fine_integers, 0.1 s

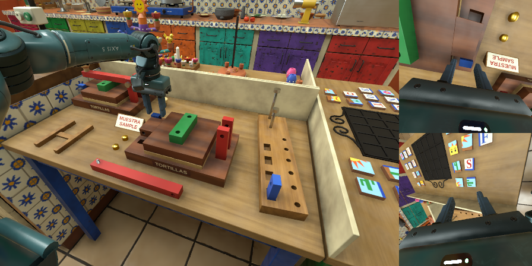R 447 -299 230, 51 -9 -85, -86 -8 -51, 52. L 573 352 96, 2 0 -100, 1 100 0, 42. Base. Head 20 38. Camera 111 30 425, 74 27 -61, 34 -94 0
44730,-29905,23010,-20076,19091,-6490,5203,57293,35169,9561,114,31243,-55,4196,0,0,0,3464,6589

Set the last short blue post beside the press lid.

44699,-29913,22981,-20072,19092,-6488,5203,56825,33942,12663,815,31241,-42,4584,9,15,0,3447,6593
